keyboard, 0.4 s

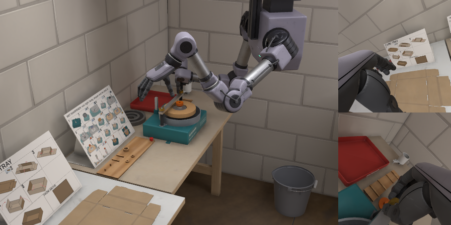R 48 1018 2440, 0 100 0, 9 0 100, 13, tips 23 33 122, 22 59 124, 5 65 125, -12 43 56, -28 40 51. L -54 674 1575, 0 100 0, 99 0 12, 96, tips 15 12 123, 26 -105 124, 5 -106 125, -16 -106 122, -40 -102 103. Base. Camera 1202, -1 43 90, 100 1 0

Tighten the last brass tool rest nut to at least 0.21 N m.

R> x5 thumb -1 -29 13 index 0 14 5 middle 0 18 9
